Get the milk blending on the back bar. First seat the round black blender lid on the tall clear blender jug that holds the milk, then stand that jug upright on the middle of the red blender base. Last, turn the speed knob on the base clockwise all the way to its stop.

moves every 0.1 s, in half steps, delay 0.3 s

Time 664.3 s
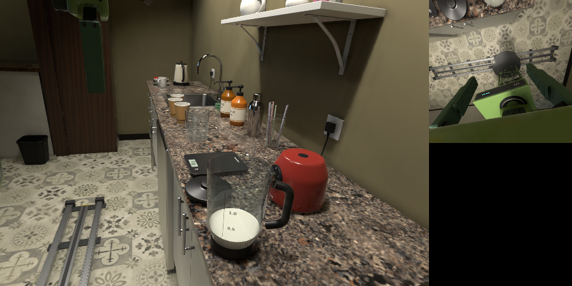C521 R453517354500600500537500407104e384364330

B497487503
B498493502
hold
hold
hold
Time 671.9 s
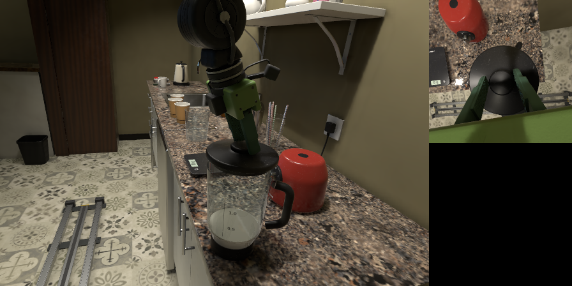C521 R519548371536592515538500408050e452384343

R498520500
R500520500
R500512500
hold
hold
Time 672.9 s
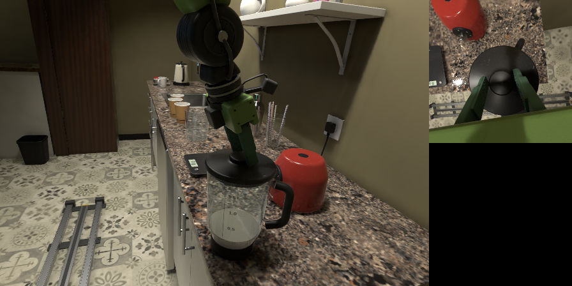C521 R519554371536592515538500408050e458388346

R499446496496494501500
R503458495491486502500
R509484496489478504500
R511496494487474505500
R509494494487472505500
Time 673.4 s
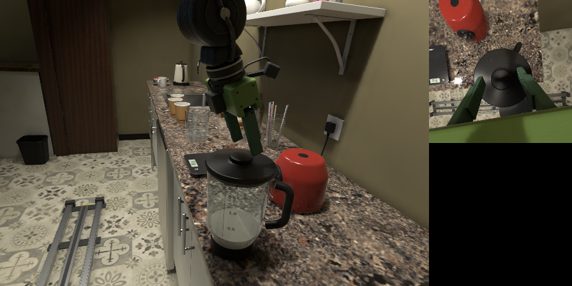C521 R518546370535593514542498409065e452384343

R512500490484462509500
R521512488481450512500
R521516486481444512500
R517514489483444513500
R516512491485444513500
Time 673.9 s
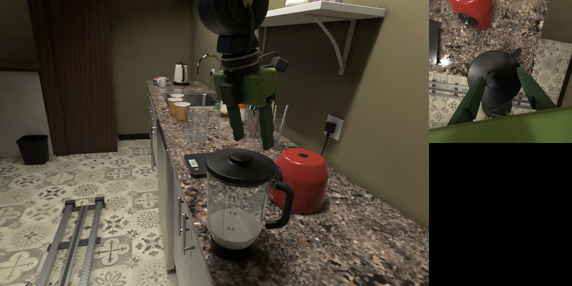C521 R522545368525596510567490427065e452383341

R518510491489444514500
R516510491493442515500
R516508493494438517500
R515506495496438518500
R515504495501436516500
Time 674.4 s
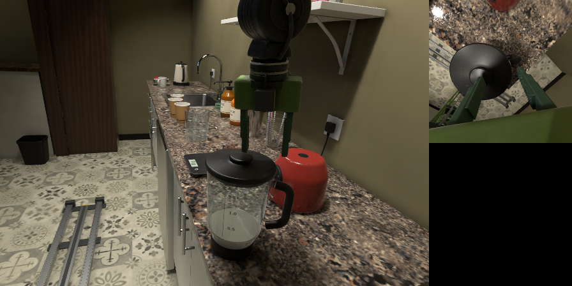C521 R527548365508599506596494473065e461388341

R514502493505434517500
R513500495509434518500
R515500499513436517497
R515498499517436516500
R515500497519436516496
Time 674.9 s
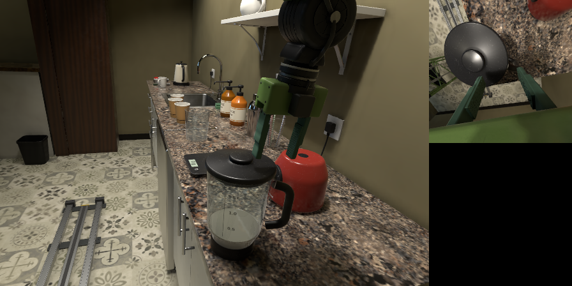C521 R531549364488599505594509534065e471394341

R519504498521438515500
R521510498525440515500
R524526495526446513500
R528542493522456511500
R523542497515472505500
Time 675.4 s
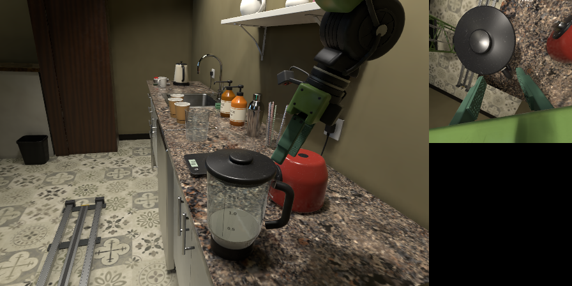C521 R535550363471595509560511579061e481401339

R515534497506488501500
R507522497502496500500
R504514499
R502508498
hold
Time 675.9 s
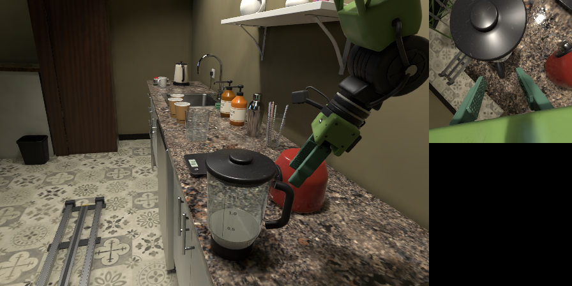C521 R541559362459591512529500596061e494412338

hold
R491516502
R483532505500500500485
R474550507
R470560508500500500470
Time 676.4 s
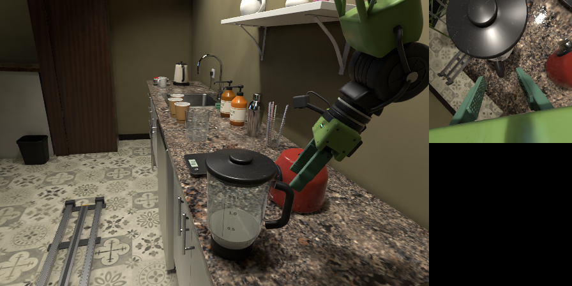C521 R541561362459591512529500596061e496413338

R470556508
R476548507
R483534505
R491520504
R494510501
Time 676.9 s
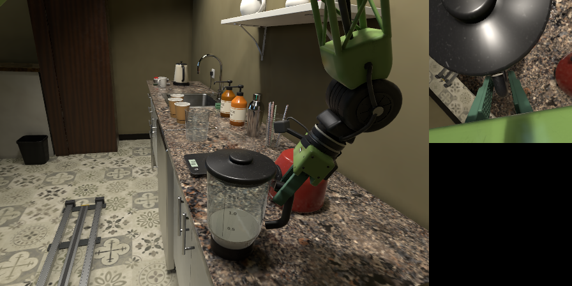C521 R534575364459590512529500596030e500418341

R496508501
hold
hold
R500500500500500500470
hold
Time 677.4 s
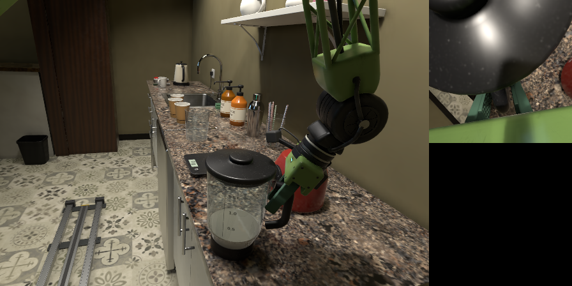C521 R532579365459590512529500596030e502421343

hold
hold
hold
hold
R500498500
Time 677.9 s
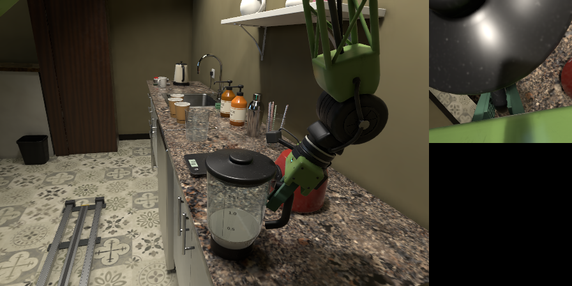C521 R532579365459590512529500596018e502421343

R500484500
R502466502
R507440507500502502500
R516416511501508504500
R524410513503520505500
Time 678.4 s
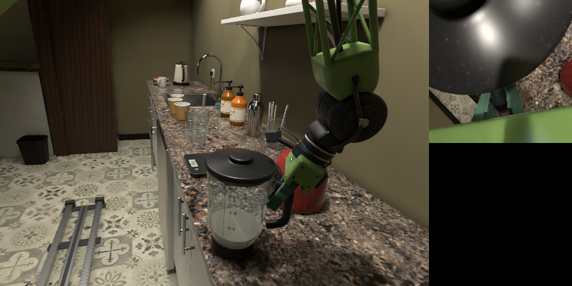C521 R532578365461591512529500596018e502420343

R522412511504532503500
R517424506501536504500
R512430502501536504500
R510438502501538504500
R510444502501538504500
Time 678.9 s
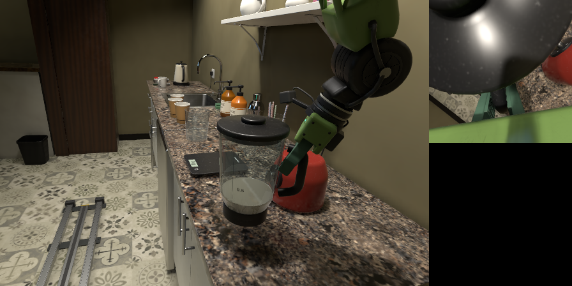C521 R537558368465591519546499589018e491410340

R509450506503536505500
R507454507503536505500
R506458509503538505500
R506462511504536503500
R507468514504536503500
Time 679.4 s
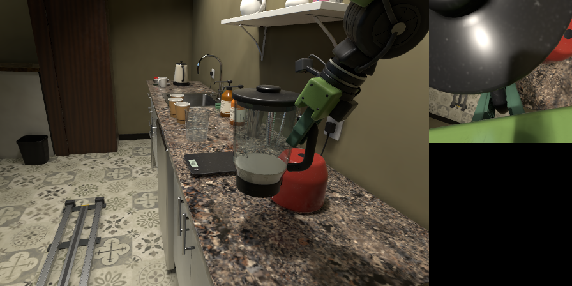C521 R540544369474591531575499566018e482401334

R507470518504536503500
R506474520505536503500
R508476522505536503500
R511478527505536503500
R514482531505536503500
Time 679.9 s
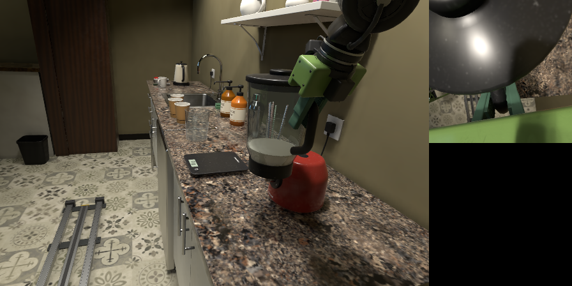C521 R542537372486592537593499538018e474394332

R517488536505536503500
R518490541506536501500
R523492548506536501500
R528494553506536501500
R537498561506534501500
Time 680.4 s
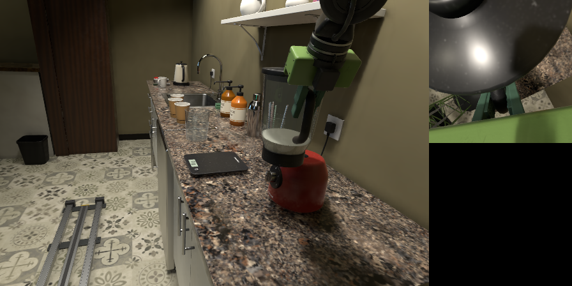C521 R546534380500591540600499502018e469392335

R544500566506532501500
R547504561504520499500
R545506550504506499500
R536504534
R526504524
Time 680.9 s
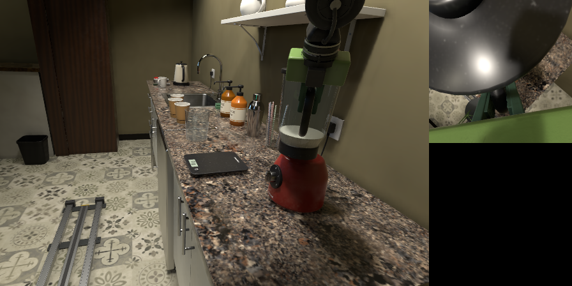C521 R556535397514592537594500465018e470394344

R514500513
R507496507
R505494503
R502492502507500497500
R500492502509500496500
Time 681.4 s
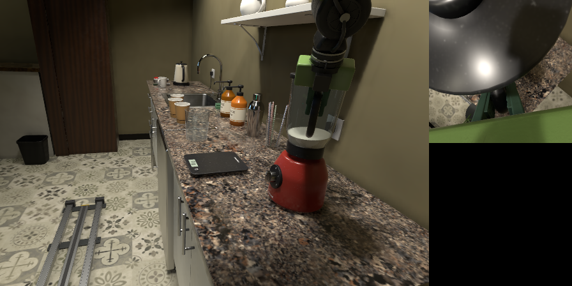C521 R563538404514592537594500465018e476400350

hold
hold
R498502502
R500510502
R500510500506500499500
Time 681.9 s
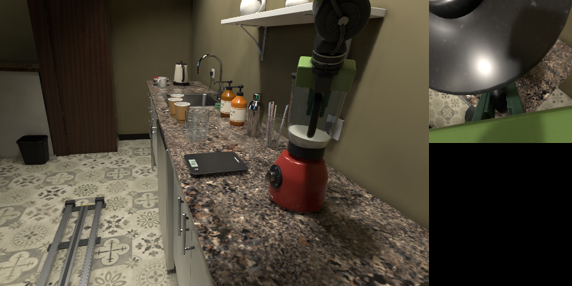C521 R563538404515591539594500465018e476400350

R500506500
R500502502
R500502502
hold
hold
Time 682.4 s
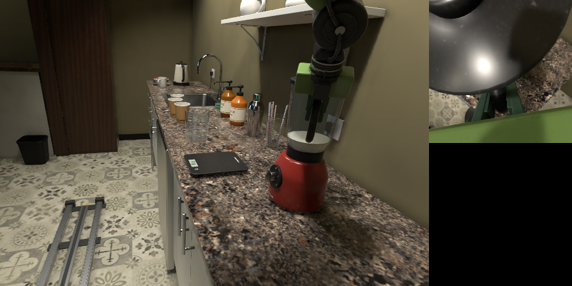C521 R563542404515590540594500465018e478402350

R500506500498500502524
R499504496498500502534
R491506474500502502500
R478508447499506504530
R464516419496512507500
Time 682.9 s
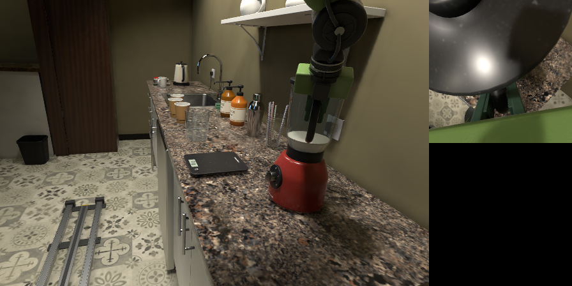C521 R563542404515591539594500465024e479402351

R455526409493518505500
R454538435486524491500
R457548473478528477500
R462550498477528473500
R470544508479522473500
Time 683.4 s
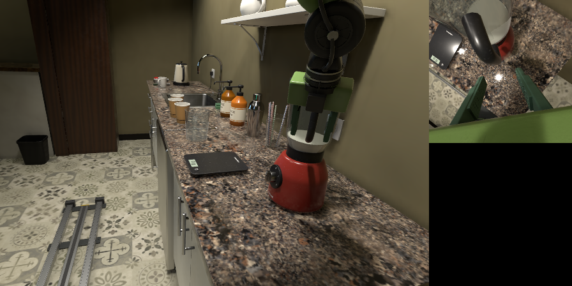C521 R556546388515592536590502457060e477399344

R474540515481516474500
R477540524483512474500
R477540524483512472500
R478544528480512467500
R481546535479510461500
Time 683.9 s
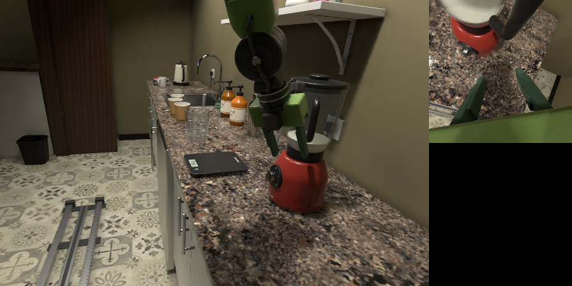C521 R547559387544589511574471440060e472399356

R482546539478510457500
R484546540478506457500
R485546542480504457500
R489544545483502456500
R492544549485500456500
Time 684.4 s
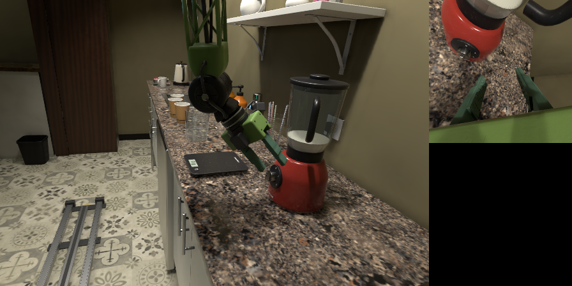C521 R541571395571569491553438442060e475412382

R495546552487498456500
R496542548489496463500
R496536540493496472500
R498524530498496481500
R500516518498498489500
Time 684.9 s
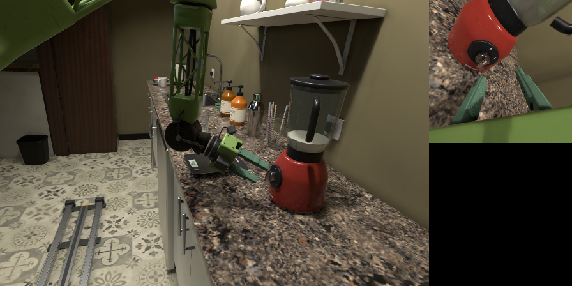C521 R539583407592535483524415452060e479441415

R500508508
R499502504
hold
hold
hold
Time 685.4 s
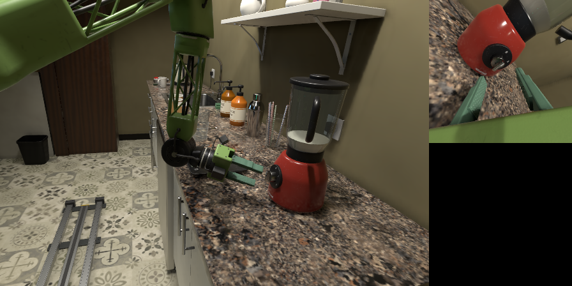C521 R538587413596524484514412455060e480457426

R516502499500500498497
R533506501500500498487
R545508501
R544504503500498500495
R536502503
R522502502
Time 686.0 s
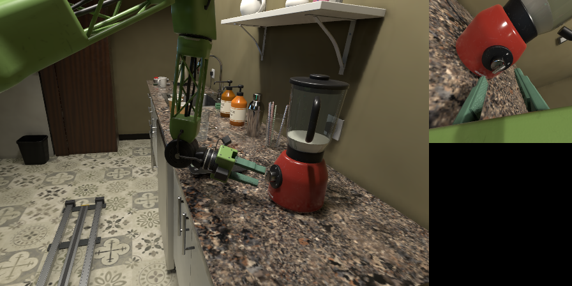C521 R542588413596523484513412454049e483458425

R511500504
R508500502500500502460
R504500501500500502460
R502500500500500500463
hold
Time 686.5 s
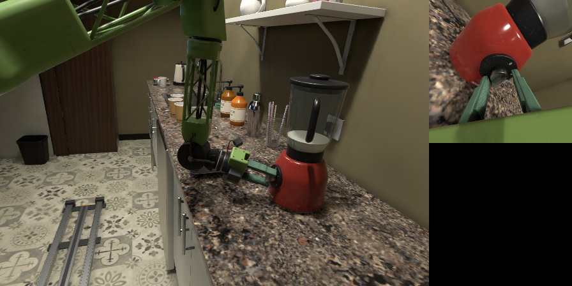C521 R550589414596523485514412455044e487459422

hold
R500500500510500500500
R500500500520502502500
R500502502532502505500
R500502502542504507500
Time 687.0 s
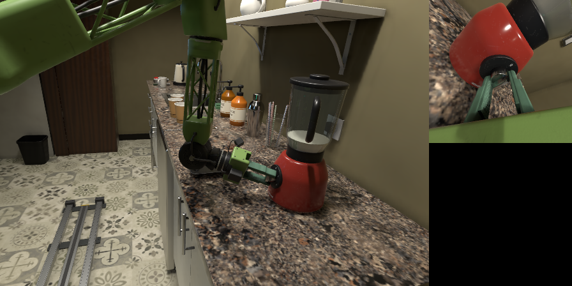C521 R551589414596524485514412455033e487458421

R500502502547504508500
R499502504553504509500
R499502504557504510500
R499502504557504510500
R499500504557504510500
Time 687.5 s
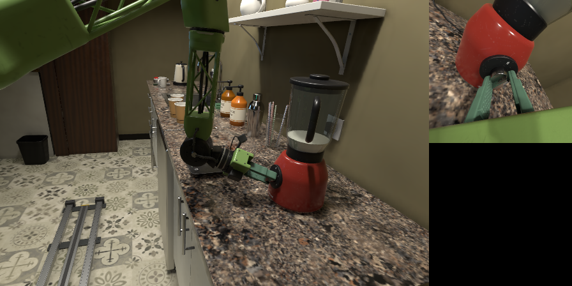C521 R550590415594533492518432429032e487453417

R499500504559506510500
R499498504559506510500
R499498504559506510500
R501498504559506510500
R501496504559506510500
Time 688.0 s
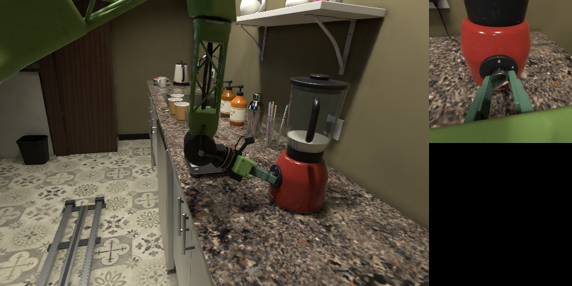C521 R550591416590543510520480404032e491448408

R502496502557506510500
R502496502557506510500
R502496502557506510500
R502496500555504509500
R502496500549504508500
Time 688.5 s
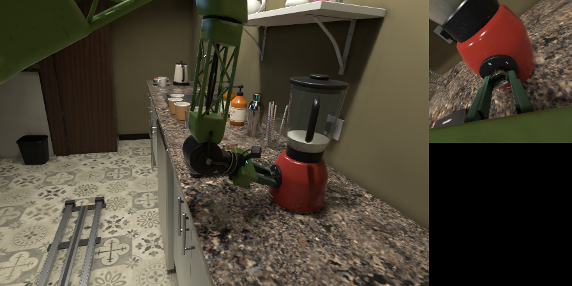C521 R549590418586541531516536408032e498449401

R502496500542504507500
R502496498533504507500
R502496498527504506500
R502498498522504504500
R502498498518504504500
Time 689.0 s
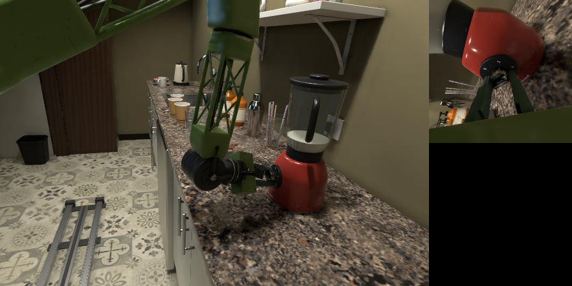C521 R549590419584531545509573432032e505455396

R502498498516504503500
R502498498514504503500
R502498498514502503500
R502498498514502501500
R502498498512502502500
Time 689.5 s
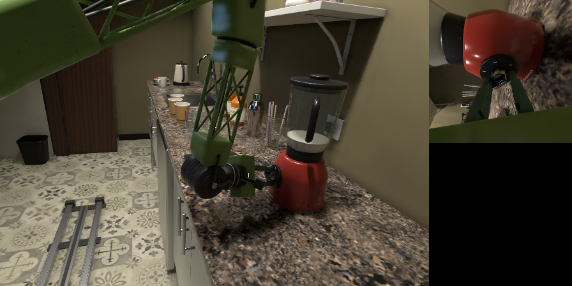C521 R549589419583524550505587450032e508459395

hold
R502500498
hold
hold
hold
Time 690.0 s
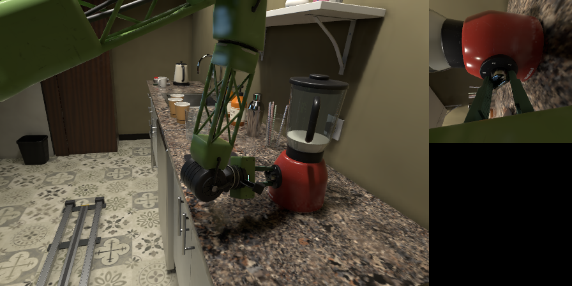C521 R549589419584521551502591458032e509461395

hold
hold
R502500498502500500516
R496500497502502500528
R476498495
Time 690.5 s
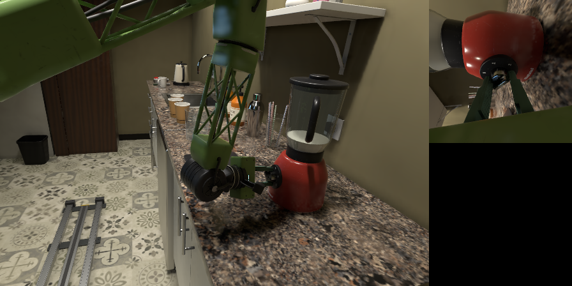C521 R549589419584521551502591458032e509461395

R450492494498500500540
R435480489484498497537
R429468485467498493532
R438460485457498491500
R453460488453498490500
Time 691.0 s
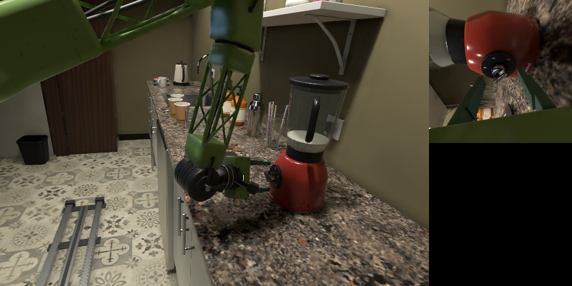C521 R546588418584521550502591458065e508460397

R467464491460498494500
R473470494474498497500
R487482495488500498500
R498496498496500499500
hold
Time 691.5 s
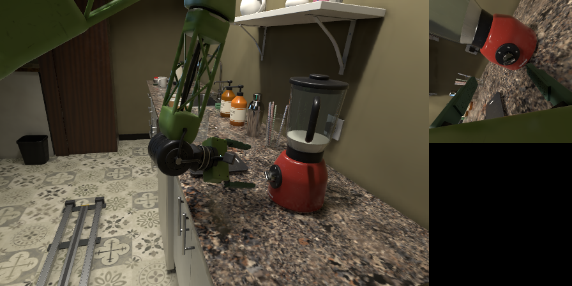C521 R529578415585532543509570429104e494445401

hold
hold
hold
hold
hold
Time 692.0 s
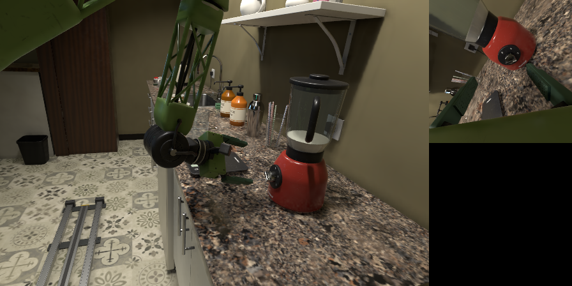C521 R527576414585534541510566425104e491441401

hold
hold
hold
hold
hold
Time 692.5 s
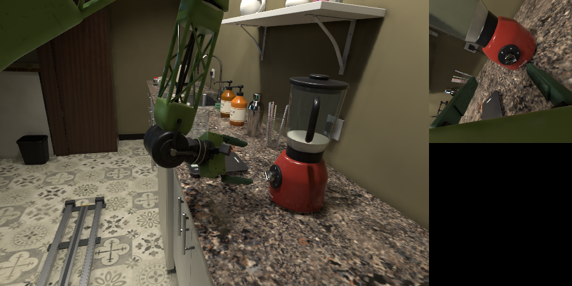C521 R527576414585534541510566425104e491441401

hold
hold
hold
hold
hold
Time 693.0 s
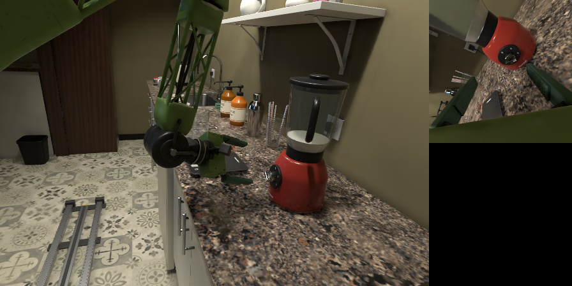C521 R527576414585534541510566425104e491441401

hold
hold
hold
hold
hold
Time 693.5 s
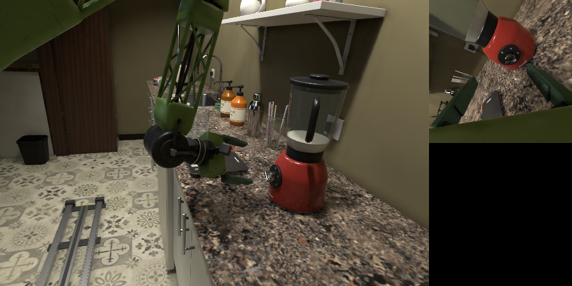C521 R527576414585534541510566425104e491441401

hold
hold
hold
hold
hold
